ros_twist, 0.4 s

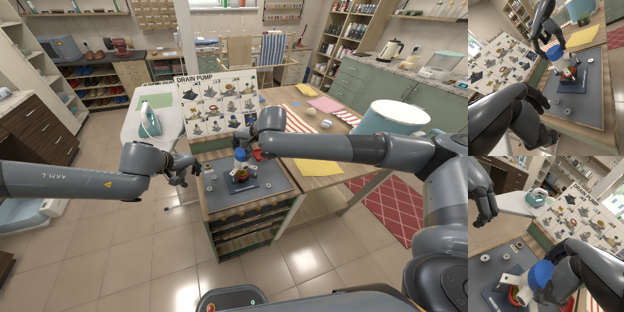R 567 -90 188, 0 1 -100, 90 44 1, 51, tips 16 13 124, 27 80 125, 6 80 125, -14 42 56. L 485 110 161, 0 0 -100, -83 55 0, 42, tips 17 -17 123, 26 -76 124, 6 -76 124, -13 -40 67. Base. Head -6 46. Camera 131 -9 620, 70 -8 -71, -11 -99 0

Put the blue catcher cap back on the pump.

right_twist: {linear: {x: -0.021, y: -0.003, z: -0.020}, angular: {x: 0.00, y: 0.00, z: 0.02}}
right_gripper: {position: 0.036}
right_thumb: {thumb_x: 0.000, thumb_y: 0.000, thumb_z: 0.000}
right_index: {index_x: 0.000, index_y: 0.000, index_z: 0.000}
right_middle: {middle_x: 0.000, middle_y: 0.000, middle_z: 0.000}
right_ring: {ring_x: 0.000, ring_y: 0.000, ring_z: 0.000}
left_twist: {linear: {x: 0.000, y: 0.000, z: 0.000}, angular: {x: 0.00, y: 0.00, z: 0.00}}
left_gripper: {position: 0.042}
left_thumb: {thumb_x: 0.000, thumb_y: 0.000, thumb_z: 0.000}
left_index: {index_x: 0.000, index_y: 0.000, index_z: 0.000}
left_middle: {middle_x: 0.000, middle_y: 0.000, middle_z: 0.000}
left_ring: {ring_x: 0.000, ring_y: 0.000, ring_z: 0.000}
cmd_vel: {linear: {x: 0.000, y: 0.000}, angular: {z: 0.000}}
head: {pan: 0.00, tilt: 0.00}
